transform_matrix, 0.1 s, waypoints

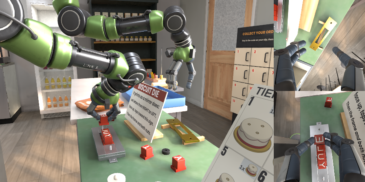R 308 98 88, -11 59 -80, 98 17 0, 21, tips 0 -19 145, 12 19 146, -12 19 147. L 596 108 188, -10 -4 -99, 86 50 -11, 71, tips 0 45 145, 12 -43 146, -12 -44 146. Base. Camera 344 -605 328, 12 97 -21, 99 -12 -2
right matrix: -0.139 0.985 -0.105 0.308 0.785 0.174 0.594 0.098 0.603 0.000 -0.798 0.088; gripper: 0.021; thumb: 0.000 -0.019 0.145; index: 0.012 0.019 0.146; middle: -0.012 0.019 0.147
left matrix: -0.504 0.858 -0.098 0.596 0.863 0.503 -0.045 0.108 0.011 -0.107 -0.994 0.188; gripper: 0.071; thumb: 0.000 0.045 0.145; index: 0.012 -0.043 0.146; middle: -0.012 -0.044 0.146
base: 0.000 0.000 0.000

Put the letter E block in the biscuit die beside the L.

right matrix: -0.139 0.985 -0.105 0.308 0.785 0.175 0.595 0.098 0.604 0.000 -0.797 0.088; gripper: 0.006; thumb: 0.000 -0.011 0.143; index: 0.012 0.012 0.145; middle: -0.012 0.011 0.145
left matrix: -0.364 0.929 -0.070 0.594 0.931 0.363 -0.021 0.100 0.006 -0.072 -0.997 0.146; index: 0.012 -0.044 0.146
